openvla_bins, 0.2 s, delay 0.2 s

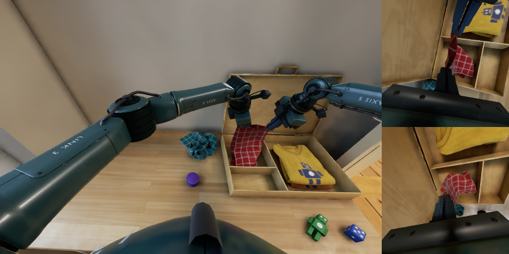R 327 -2 579, -22 52 82, -2 84 -54, 3. L 218 -10 584, 39 50 78, -3 85 -53, 3. Base. Head 4 42. Camera 1321, 0 -74 -67

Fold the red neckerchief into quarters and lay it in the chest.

128 130 145 138 129 127 13 128 130 145 138 129 128 11 128 128 128 128 128
